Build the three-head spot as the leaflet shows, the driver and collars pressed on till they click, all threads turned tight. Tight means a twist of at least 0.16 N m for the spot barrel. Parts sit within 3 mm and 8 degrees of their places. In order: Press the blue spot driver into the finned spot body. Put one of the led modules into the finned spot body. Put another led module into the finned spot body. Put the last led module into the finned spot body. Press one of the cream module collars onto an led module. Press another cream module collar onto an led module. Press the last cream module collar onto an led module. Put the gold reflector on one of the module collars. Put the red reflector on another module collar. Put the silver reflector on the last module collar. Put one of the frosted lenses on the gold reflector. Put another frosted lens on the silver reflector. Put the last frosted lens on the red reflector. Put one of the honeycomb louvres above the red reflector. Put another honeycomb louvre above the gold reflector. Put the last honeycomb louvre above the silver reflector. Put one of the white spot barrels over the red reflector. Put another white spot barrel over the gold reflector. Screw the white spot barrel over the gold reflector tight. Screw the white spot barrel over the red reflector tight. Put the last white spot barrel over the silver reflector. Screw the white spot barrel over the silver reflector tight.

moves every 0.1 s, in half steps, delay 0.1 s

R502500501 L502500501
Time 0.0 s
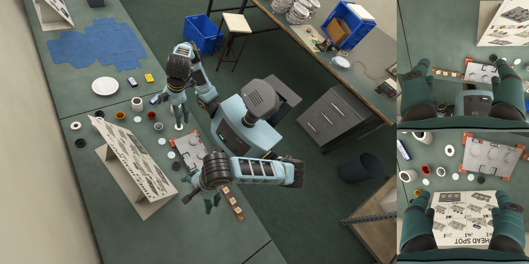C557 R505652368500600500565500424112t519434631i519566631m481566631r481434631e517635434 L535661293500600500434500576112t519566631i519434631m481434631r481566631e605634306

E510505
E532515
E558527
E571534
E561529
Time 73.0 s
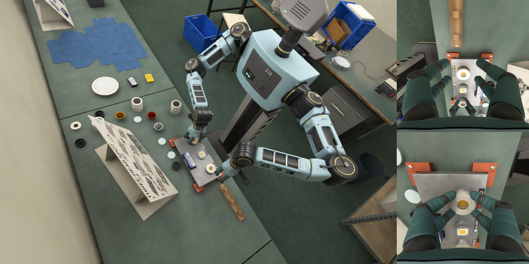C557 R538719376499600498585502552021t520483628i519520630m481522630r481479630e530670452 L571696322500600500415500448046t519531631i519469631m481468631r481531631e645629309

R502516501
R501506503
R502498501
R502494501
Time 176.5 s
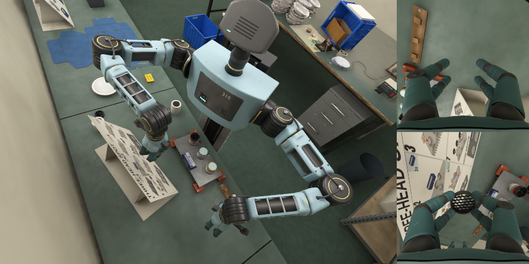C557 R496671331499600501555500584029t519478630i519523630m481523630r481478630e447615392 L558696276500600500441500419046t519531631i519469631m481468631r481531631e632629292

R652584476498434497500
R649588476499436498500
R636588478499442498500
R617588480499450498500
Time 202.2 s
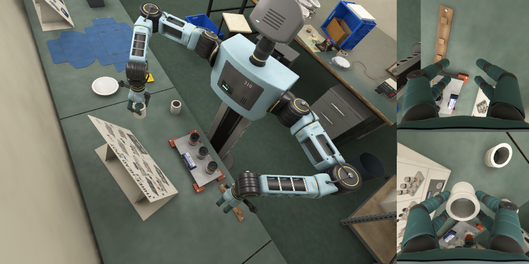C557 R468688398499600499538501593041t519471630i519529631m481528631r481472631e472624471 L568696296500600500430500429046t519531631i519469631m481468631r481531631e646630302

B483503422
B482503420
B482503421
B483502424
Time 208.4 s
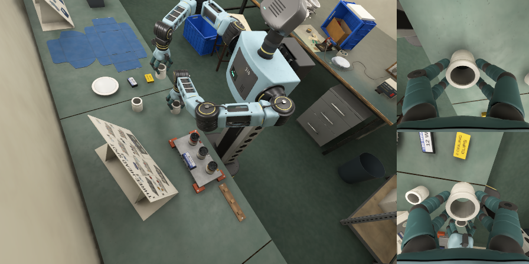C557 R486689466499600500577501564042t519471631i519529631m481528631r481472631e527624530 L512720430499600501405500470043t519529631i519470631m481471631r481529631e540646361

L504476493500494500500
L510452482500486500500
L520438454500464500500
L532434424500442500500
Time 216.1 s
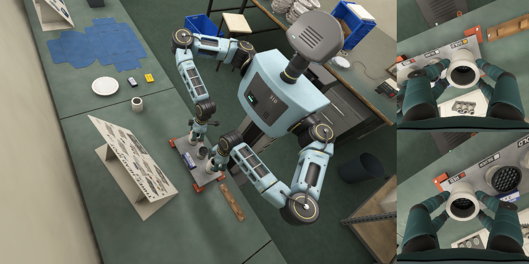C557 R539707376500600501506501400042t519471631i519529631m481528631r481472631e509627441 L561703338500600500519500402042t519529631i519471631m481472631r481528631e608638278

R503524502 L502544501
R501510503 L502534501
R503502502 L503520502
hold
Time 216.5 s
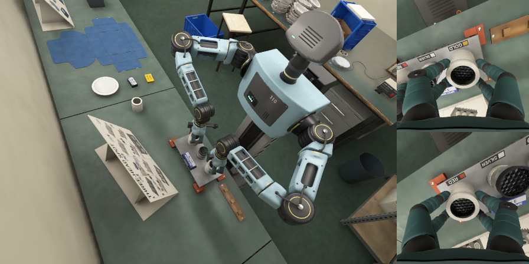C557 R538711376500600501506501400041t519471631i519529631m481528631r481472631e509630440 L561710337500600500519500402042t519529631i519471631m481472631r481528631e608642279

R503500502 Li501517495m501515496r501485496
L502500504i501516495m501514496r501485496
Li501516495m501514496r501484496
Li501516496m501514497r501484497
R503500502500524500500 L502500504500524500500i501516496m501514496r501484496
R503500502500568500500 L502500504500568500500i501516496m501514496r501484496
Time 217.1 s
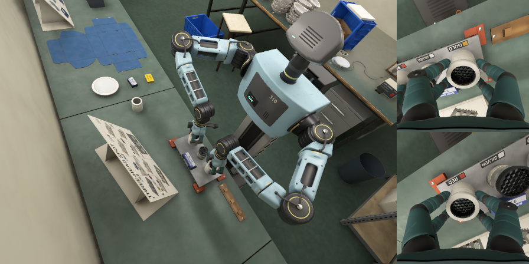C557 R538711376500600501506501400041t519471631i519528631m481528631r481472631e509630441 L561711337500600499519500402042t519530631i519471630m481472631r481529631e608642279

R503500502498608499500 L503500502500608500500i501516496m501514497r501484496e493482500
R503500502498632499500 L503500502500632500500i501516496m501514497r501484496
R503500502500640500500 L503500502500640500500i501516496m501514497r501484496
R503500502500642500500e502514501 L503500502501642498500
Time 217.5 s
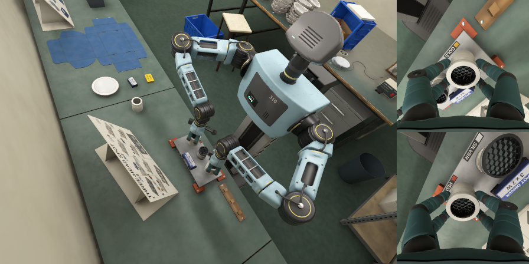C557 R538711376500600500450500413041t519471631i519529631m481528631r481472631e509632442 L561711338499600500462499408042t519530631i519471630m481472631r481529631e607640279

R503500502500642500500 L502500501500642500500i501516496m501514496r501484496
R503500502500642500500 L502500501500642500500i501516496m501514496r501484496
R502500501500642500500 L502500501500640500500i501516496m501514497r501485497e492480502
R502500501500644500500 L501500503498640499500i501516496m501514497r501485497
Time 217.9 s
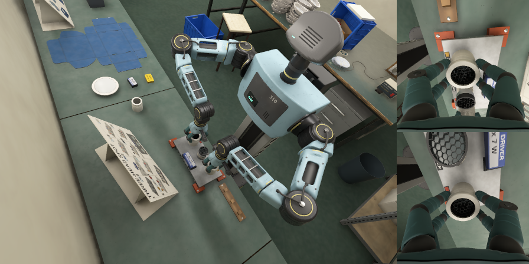C557 R538711376500600500403500477041t519471631i519529631m481528631r481472631e509634442 L561711338500600500406500465042t519530631i519471631m481472631r481528631e607638279

R502500501500644500500 L501500503498640499500i501516496m501514497r501485497
R502500501500642500500 L501500503500642500500i501517496m501515497r501485497
R502500501500640500500e501514505 L501500503500642500500i501517496m501515497r501485497
R502500501500640500500 L501500503500642500500i501517496m501515496r501486497
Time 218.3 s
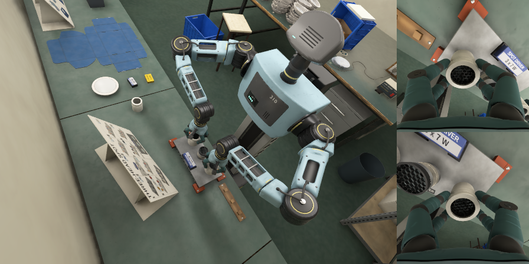C557 R539711376501600500417501556041t519471631i519529631m481528631r481472631e509637444 L561711338500600500410500544042t519529631i519470631m481472631r481528631e605634279

R502500501500642500500 L501500503499640502500i501517496m501516496r501486497e491480504
R502500501500642500500 L501500503499640502500i501517496m501516496r501486497
R502500501500642500500 L501500503500640500500i501517496m501516496r501486497
R502500501500640500500 L499500502500642500500i501517496m501516496r501486497
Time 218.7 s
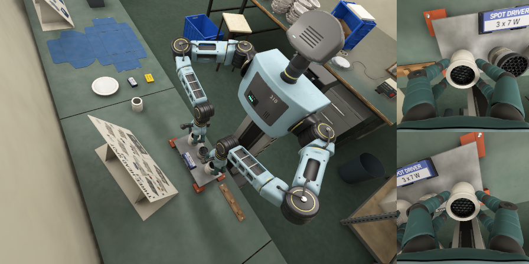C557 R539711376501600500484500599041t519471631i519529631m481528631r481472631e510640445 L561711338500600500470500596042t519529631i519470631m481471631r481528631e604632280

R502500501500640500500 L499500502500642500500i501517496m501516496r501486497
R502500501500640500500 L500500504499642502500i501517496m501516496r501486497
R502500501500642500500e503518502 L500500504499640502500i501518495m501516496r501486497e492484505
R501500503500642500500 L500500504500640500500i501518495m501516496r501486497
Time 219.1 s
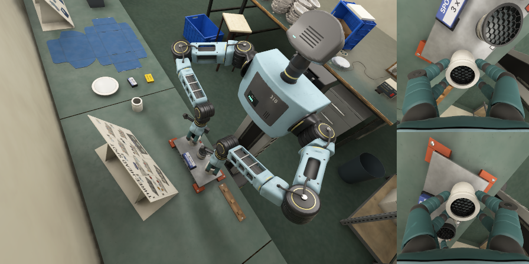C557 R539711375500600500560500580041t519471631i519529631m481528631r481472631e511644446 L561711337500600500550500587042t519529631i519470631m481471631r481528631e603629280

R501500503500642500500 L500500504500642500500i501518495m501516496r501486497
R501500503500640500500 L500500504500642500500i501518495m501516496r501486497
R501500503500640500500 L500500504500642500500i501518495m501516496r501486496e491486507
R501500503500640500500e504516500 L500500504500640500500i501518495m501516496r501486496
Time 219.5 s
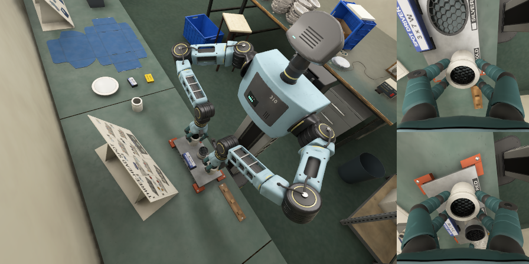C557 R539711375499600500599501510041t519471631i519529631m481528631r481472631e511647446 L561711337500600500597500523042t519529631i519470631m481471631r481528631e603627281

R501500503498642499500 L501500505500640500500i501518495m501516496r501486496
R501500503498642499500 L501500505500640500500i501518496m501516496r501485497
R502500504498618499500 L501500505500618500500i501517496m501516496r501485497
R502500504500574500500 L501500505500574500500i501517496m501516496r501485497
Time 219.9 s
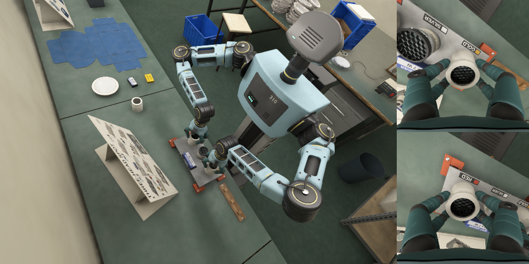C557 R538711375499600500582500443041t519471631i519529631m481528631r481472631e512650447 L561711337500600499589500455042t519529631i519471631m481472631r481528631e602624281

Rm499484496 Li501517495m501515496r501485496
hold
hold
Li501516496m501515497r501485497
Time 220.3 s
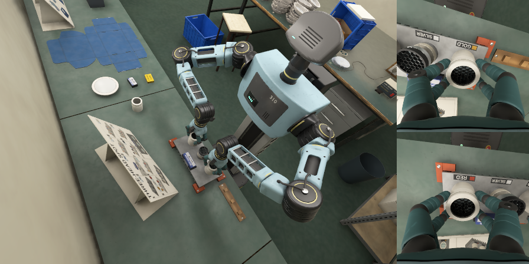C557 R538711375499600500559501420041t519471631i519529631m481528631r481472631e513652447 L561711337500600499570500428042t519529631i519471631m481472631r481529631e601624282

Rt500506499i500488497m500488497r500511497 Lt500492498i501512497m501511497r501488497
Rt500502500i500496499m500496499r500504499 Lt500497499i500504499m500504499r500496499
Rt500499500i500501500m500501500r500499500 Lt500501500i500499500m500499500r500501500
Rt500497500i500503500m500503500r500497500 Lt500503500i500497500m500497500r500503500
Rt500497500i500503500m500503500r500497500 Lm500497500
R502500501
R502500501500492500500 L503500502500492500500
R502500501500456500500 L502500501500456500500
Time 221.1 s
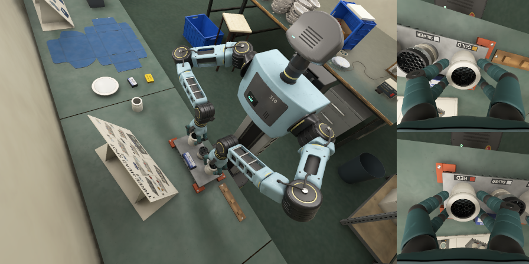C557 R539711376500600500559500420048t519468631i519532631m481532631r481469631e513652447 L561711338500600500570500428048t519533631i519468631m481469631r481533631e601624282

R502500501500414500500 L502500501500414500500e501504498
R502500501500382500500 L502500501500382500500
R500498500500368500500 L502500501502370501500
R502498501500364500500r500499500 L502500501502366501500r500499500
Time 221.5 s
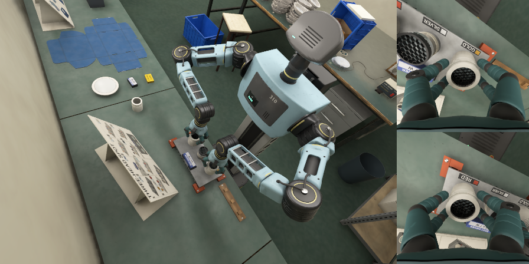C557 R539712376500600500585500448049t519467631i519532631m481532631r481468631e512650447 L561712338500600500591499460048t519533631i519468631m481469631r481533631e601625282

R502498501500364500500e492474493 L502498501500364500500
R502500501500364500500 L502498501500364500500
R502498501500364500500 L502498501500364500500m500501500e504510498
R502498501500364500500m500501500 L502500501500364500500
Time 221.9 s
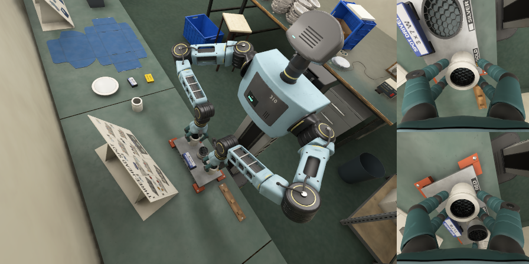C557 R539712376500600500597500523049t519467631i519532631m481532631r481467631e511646446 L561711338501600500593499535048t519533631i519468631m481468631r481532631e602627281

R502498501500364500500 L502500501500364500500
R502498501499366502500e495478497 L502500501500364500500m500502500
R502500501499366502500 L502498501500364500500
R502500501500366500500 L502500501500364500500
